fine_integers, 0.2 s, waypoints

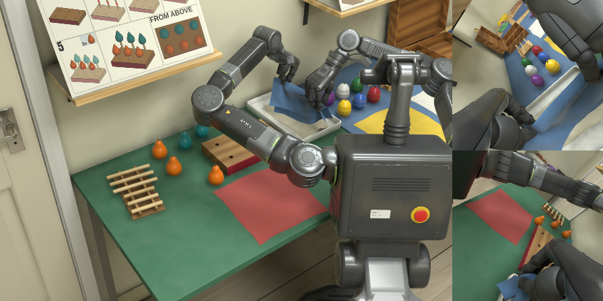R 426 146 160, -1 0 -100, -59 80 0, 0, tips 16 40 124, 21 52 126, 5 51 126, -13 47 122, -30 51 110. L 566 248 167, 11 9 -99, -59 80 0, 0, tips 15 -41 124, 23 -51 126, 7 -49 125, -12 -47 121, -28 -49 110. Base. Camera -971 414 1083, 78 2 -62, 2 -100 0
42582,14553,15998,9816,-29783,13,0,1608,3988,12418,2118,5237,12624,481,5136,12577,-1277,4712,12186,-2954,5056,11016,56604,24808,16651,-9395,28561,741,0,1531,-4128,12434,2260,-5088,12589,664,-4949,12540,-1236,-4696,12109,-2777,-4856,10952,0,0,0

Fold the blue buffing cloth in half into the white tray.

44498,15870,15995,9792,-29861,44,0,2095,7747,10261,1871,2832,11467,493,4106,11988,-1268,4758,12165,-2773,4899,10959,58755,26386,16573,-9376,28495,750,0,2026,-7972,10232,1856,-2649,11370,484,-3773,11917,-1236,-4742,12112,-2768,-4853,10952,9,-14,-5
